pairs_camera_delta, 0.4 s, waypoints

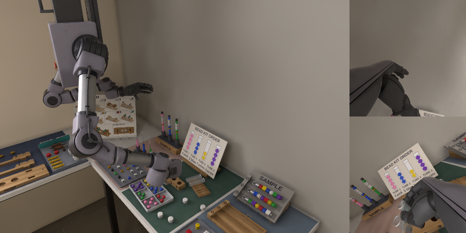R -24 227 1223, -25 1 97, 97 -2 25, 16, tips 15 30 124, 22 61 125, 5 61 125, -12 43 56, -28 40 51. L -181 -142 1455, 76 43 -49, -64 62 -45, 96, tips 15 12 123, 26 -105 124, 5 -106 125, -16 -106 121, -40 -102 103. Base. Camera 1560, -3 -91 -41

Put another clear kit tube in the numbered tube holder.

R: position x=-1 y=+6 z=+4 rotation rx=-0.1 ry=+0.0 rz=+0.0 grip=-15 thumb thumb_x=+1 thumb_y=+13 thumb_z=-3 index index_x=-1 index_y=-6 index_z=-2 middle middle_x=+0 middle_y=-6 middle_z=-3 ring ring_x=+0 ring_y=+0 ring_z=+0 little little_x=+0 little_y=+0 little_z=+0 | L: thumb thumb_x=+0 thumb_y=+0 thumb_z=+0 ring ring_x=+0 ring_y=+0 ring_z=+0 | base forward=+0 left=+0 turn_left=+0.0
